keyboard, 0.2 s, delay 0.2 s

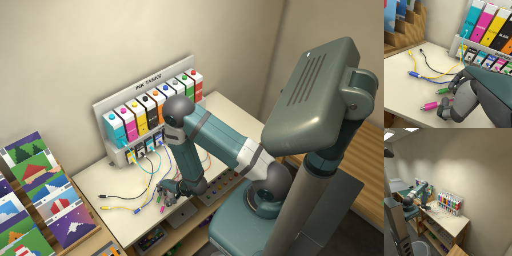R -117 1175 669, -33 92 -20, -57 -3 82, 14, tips 17 27 106, 17 67 107, 6 44 76. Base. Camera 1197, 0 74 68, 100 -1 0

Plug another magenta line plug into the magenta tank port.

> d2 r2 s4 i2 q4 l3 x1
